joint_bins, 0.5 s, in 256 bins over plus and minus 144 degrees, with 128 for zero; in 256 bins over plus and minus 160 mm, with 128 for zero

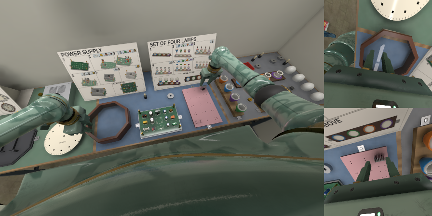R joints 42 39 -38 67 84 -104 44, 504 -390 63, 0 1 -100, -1 -100 -1, 43. L joints 40 66 -63 122 90 -98 -6, 328 305 111, -1 1 -100, 100 1 -1, 23. Torso joints 423. Base. Camera 101 -13 628, 44 -9 -89, -21 -98 0

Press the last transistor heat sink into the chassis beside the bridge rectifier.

127 127 128 125 126 131 124 100 128 128 128 128 128 128 128 53 128 128 128 128
